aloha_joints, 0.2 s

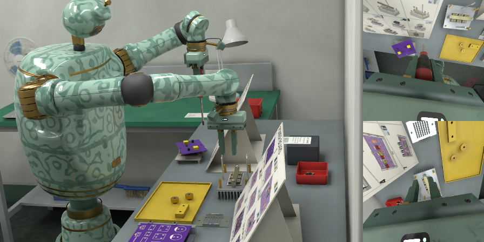R joints 103 2 -104 63 -108 98 -65, 546 7 174, -1 -1 -100, -100 -7 1, 25. L joints 121 59 -90 123 156 -125 112, 374 252 319, -1 0 -100, 5 -100 0, 29. Torso joints 334. Base. Camera 1044 -1506 754, -38 88 -29, 93 37 -8
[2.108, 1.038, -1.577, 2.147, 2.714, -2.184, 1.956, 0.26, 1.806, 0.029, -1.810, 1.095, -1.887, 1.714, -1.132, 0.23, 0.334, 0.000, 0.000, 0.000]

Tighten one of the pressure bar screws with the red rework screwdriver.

[2.110, 1.039, -1.578, 2.147, 2.715, -2.185, 1.957, 0.18, 1.805, 0.029, -1.809, 1.095, -1.886, 1.713, -1.131, 0.23, 0.334, 0.003, -0.030, -0.099]
